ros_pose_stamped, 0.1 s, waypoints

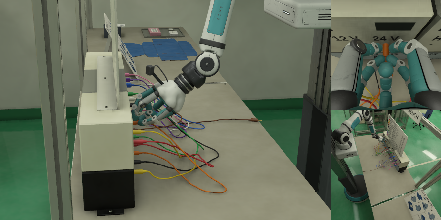R 649 314 178, 76 0 -64, -52 -59 -62, 20, tips 0 -25 147, 23 -8 146, 5 7 144, 13 -17 93, -9 -2 145. Base. Camera 754 1674 716, -12 -93 -35, -99 13 0
pose: {position: {x: 0.6488, y: 0.3141, z: 0.1781}, orientation: {x: -0.807, y: 0.414, z: -0.376, w: 0.190}}
gripper: {position: 0.0204}
thumb: {thumb_x: 0.0000, thumb_y: -0.0245, thumb_z: 0.1467}
index: {index_x: 0.0227, index_y: -0.0080, index_z: 0.1463}
middle: {middle_x: 0.0055, middle_y: 0.0067, middle_z: 0.1443}
ring: {ring_x: 0.0128, ring_y: -0.0172, ring_z: 0.0934}
little: {little_x: -0.0089, little_y: -0.0020, little_z: 0.1451}
base: {forward: 0.0000, left: 0.0000, turn_left: 0.000}

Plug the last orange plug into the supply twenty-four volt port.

pose: {position: {x: 0.6524, y: 0.3140, z: 0.1786}, orientation: {x: -0.808, y: 0.413, z: -0.376, w: 0.189}}
gripper: {position: 0.0250}
index: {index_x: 0.0228, index_y: -0.0079, index_z: 0.1462}
middle: {middle_x: 0.0095, middle_y: 0.0126, middle_z: 0.1453}
ring: {ring_x: 0.0125, ring_y: -0.0173, ring_z: 0.0937}
little: {little_x: -0.0157, little_y: -0.0040, little_z: 0.1461}
base: {forward: -0.0001, left: 0.0001, turn_left: 0.000}
